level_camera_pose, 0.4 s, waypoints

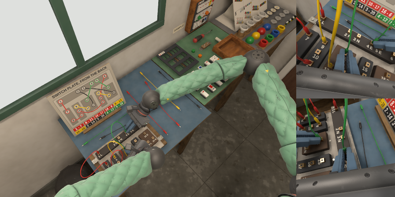R -86 963 397, -56 70 -44, -62 0 79, 7. L -85 964 296, -60 70 38, 53 0 85, 7. Base. Camera 1028, 2 86 52, 100 -2 0
R479741349444570456438500579007 L479741324440570538553500585007 B500500500

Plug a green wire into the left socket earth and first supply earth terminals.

R479741349444571456438500578017 L479741324440571538553500585022
